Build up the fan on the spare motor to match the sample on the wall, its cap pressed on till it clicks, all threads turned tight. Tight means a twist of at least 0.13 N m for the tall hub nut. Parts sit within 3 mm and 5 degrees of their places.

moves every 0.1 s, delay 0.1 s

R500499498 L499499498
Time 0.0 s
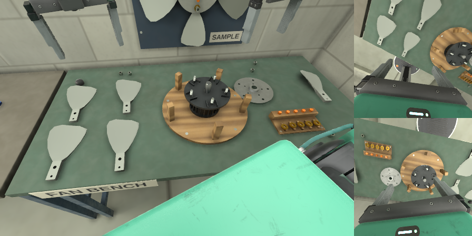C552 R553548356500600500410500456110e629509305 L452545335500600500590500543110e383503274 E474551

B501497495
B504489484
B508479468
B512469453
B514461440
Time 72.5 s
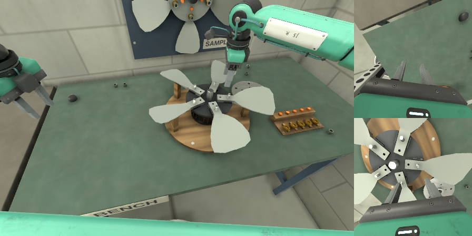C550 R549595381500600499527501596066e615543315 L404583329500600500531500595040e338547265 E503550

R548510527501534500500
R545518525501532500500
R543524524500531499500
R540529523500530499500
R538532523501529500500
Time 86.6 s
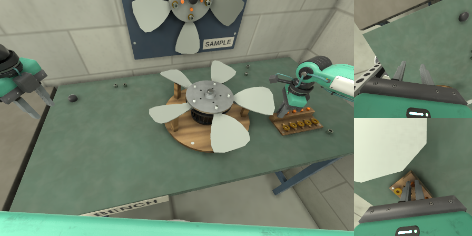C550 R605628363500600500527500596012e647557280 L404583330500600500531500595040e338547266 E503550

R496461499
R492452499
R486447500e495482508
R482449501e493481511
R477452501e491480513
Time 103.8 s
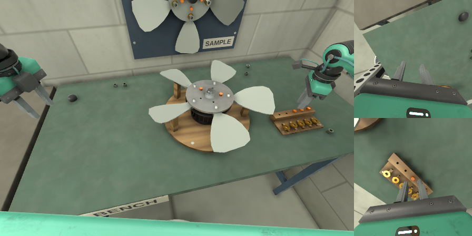C550 R621617366500600500537500593026e649554277 L404583330500600500531500595040e338546266 E503550

hold
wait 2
R499499499
R498499499
hold
hold
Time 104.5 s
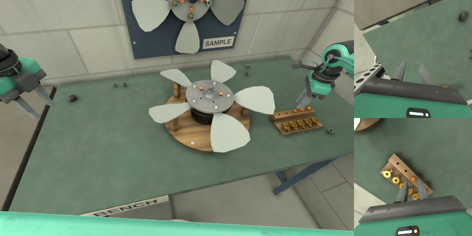C550 R621617366500600500537500593026e649554277 L404583330500600500531500595040e338546266 E503550

hold
R499511499500500500497
R499523499
R500526499
R500519500
R500511499
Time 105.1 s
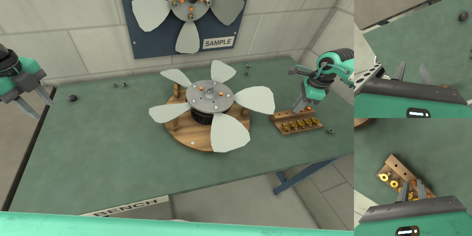C550 R621626366500600499537501593023e649557278 L404583330500600500531500595040e338546266 E503550

R500504499
hold
hold
R500500499500500500477
hold
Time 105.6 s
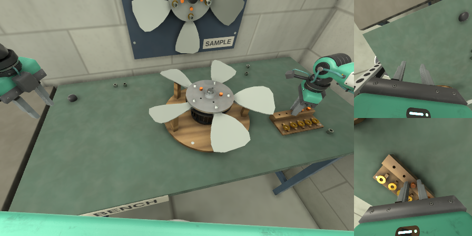C550 R621628367500600500537500593023e649557278 L404583330500600500531500595040e338546266 E503550

hold
hold
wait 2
R500489498
R498476498e501491500
R489462499500499500500e499486501
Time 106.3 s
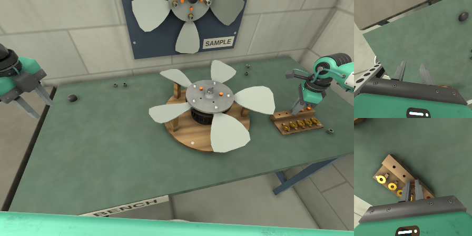C550 R620625366500600500537500593011e649556277 L404583330500600500531500595040e338546265 E503550

R479455499500497500500e497485505
R468456499500495500500e494487511
R461460498500494500500e492487514
R457463498500493500500e490485516
R457465498500493500500
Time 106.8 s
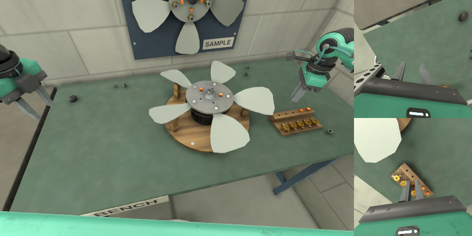C550 R606605366500600500530500595011e646549282 L404584330500600500531500595040e338547266 E503550

R454468497500493500500
R451473497500492500500
R448482498499491500500
R446489498499491500500
R446494498500492501500
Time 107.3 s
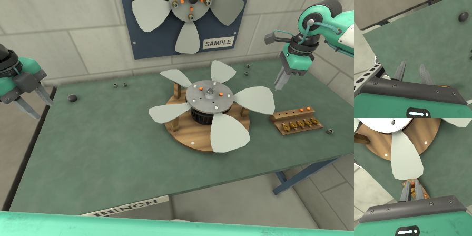C550 R581591366501600500516500599011e638543294 L404583330500600500531500595040e338547266 E503550

R446497497500492501500e476495527
R445498497500491500500e473494528
R444498497501491500500e469493529
R445498498500491500500
R446498498500491501500
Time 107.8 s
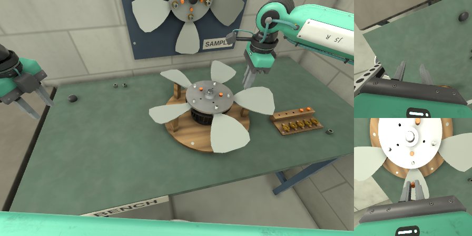C550 R552590365501600500500500600011e624540308 L404583330500600500531500595040e338547265 E503550

R446499498500491501500
R446501497500492500500
R448506497500492500500
R454512498501493501500
R473514498501495501500
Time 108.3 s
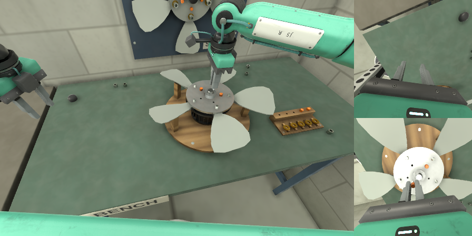C550 R524592364501600499485501599011e605541321 L404583330500600500531500595040e339547265 E503550

R492512498
R502507499
R502504499
hold
hold
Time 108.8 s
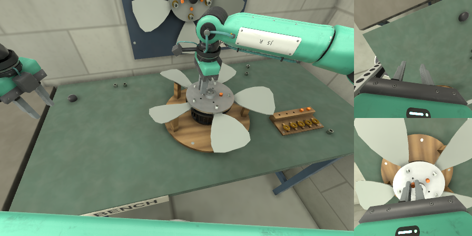C550 R519597364500600500482500598011e603543322 L404583329500600500531500595040e338547265 E503550

hold
hold
hold
hold
R502499499
R503499499
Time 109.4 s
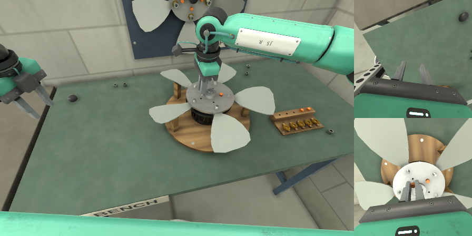C550 R519597364500600500482500598011e603543322 L404583330500600500531500595040e339547265 E503550

Re499496500
hold
hold
hold
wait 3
R500505498
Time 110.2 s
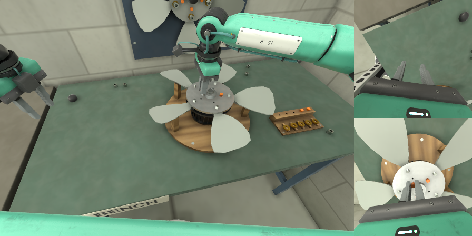C550 R520597364500600500482500598011e604542321 L404583330500600500531500595040e338547265 E503550

R499510497
R499512498
R500511499
R501514499
R501515499
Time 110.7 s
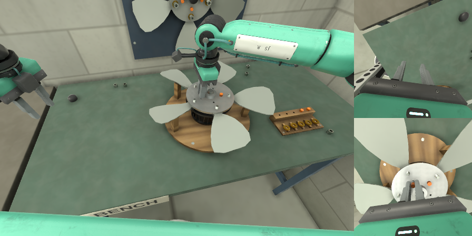C550 R519602364500600500482500598011e604545322 L404583330500600500531500595040e338547265 E503550

R501510499
hold
hold
R501501499500500500510
R501501498500500500508
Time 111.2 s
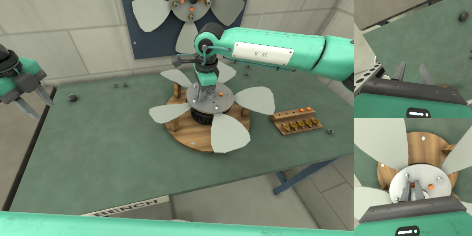C550 R519605364500600500482500598013e603546322 L404583330500600500531500595040e339547265 E503550

R501501498
hold
R501496499
R501488499
R509478499500500500506
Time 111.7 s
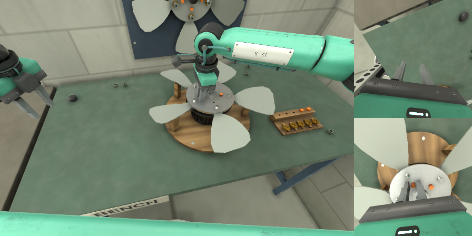C550 R519605364500600500482500598019e603545322 L404583330500600500531500595040e338547265 E503550

R523471499
R538475500
R550487501
R557497501
R559500501
